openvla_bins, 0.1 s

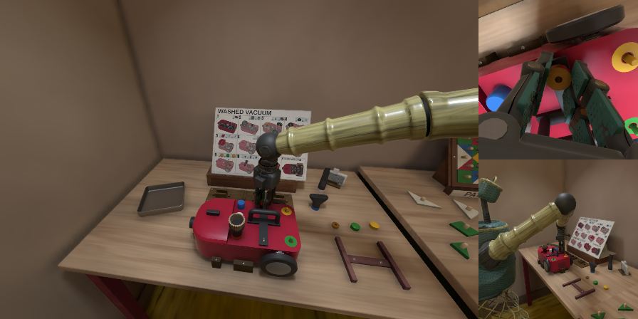R 94 155 644, 0 85 53, 74 35 -57, 25. Base. Camera 625, 0 -85 -52

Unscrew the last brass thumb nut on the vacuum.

127 128 128 128 95 105 34 128 128 128
